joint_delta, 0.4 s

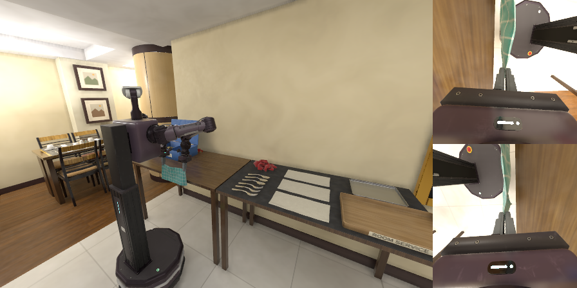R joints 105 46 -121 132 -67 3 82, 301 -159 104, -14 4 -99, 99 -1 -14, 2. L joints 103 33 -118 128 -65 4 91, 304 102 103, -13 -3 -99, -99 1 13, 2. Torso joints 747. Base. Camera -591 -1067 656, 81 53 -26, 54 -84 -3

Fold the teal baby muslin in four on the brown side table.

R500501499499500500497498 L500500500500500501500498 B500500500
